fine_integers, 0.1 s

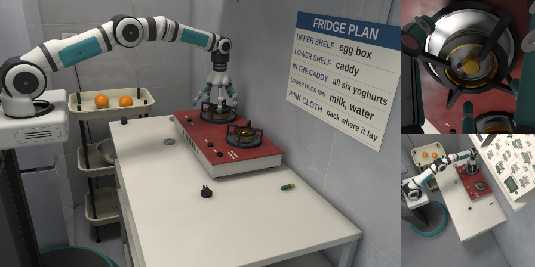R 779 158 134, 0 0 -100, 32 -95 0, 131, tips 0 -72 151, 104 -34 137, 43 59 150, -44 60 151, -107 -35 134. Base. Camera 236 -1107 626, 31 85 -42, 94 -34 2
77881,15751,13370,30980,5019,8,13067,0,-7223,15099,10397,-3390,13688,4294,5909,15026,-4391,6046,15097,-10714,-3474,13383,0,0,0

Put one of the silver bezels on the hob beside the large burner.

77718,15866,14365,30981,5006,-22,14803,0,-8045,14673,11277,-3714,12874,4643,6328,14709,-4849,6673,14676,-11276,-3651,12885,-3,-8,0
